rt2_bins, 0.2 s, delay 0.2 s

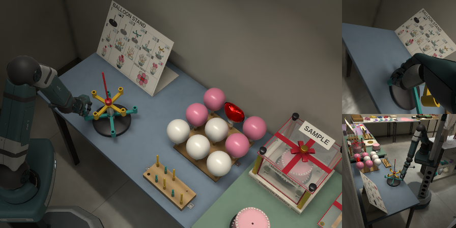R 203 439 99, -3 -1 -100, 37 93 -2, 2, tips 16 37 124, 21 52 125, 4 56 125. Base. Camera 574 -633 1597, 1 58 -82, 100 -1 1

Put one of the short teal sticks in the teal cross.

0 128 128 139 128 128 128 189 128 126 128 128 134 128 128 131 128 128 128 128
